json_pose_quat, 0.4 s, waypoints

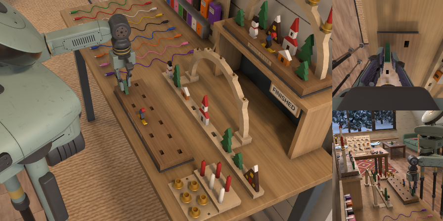R 634 193 78, 0 0 -100, 93 -38 0, 18. Base. Camera -88 -684 1004, 53 49 -69, 68 -73 1
{"arm": {"position": [0.634, 0.193, 0.078], "rotation": [0.001, -0.829, -0.559, -0.001], "gripper": 0.018}, "base": [0.000, 0.000, 0.000]}

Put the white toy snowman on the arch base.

{"arm": {"position": [0.636, 0.197, 0.109], "gripper": 0.028}}
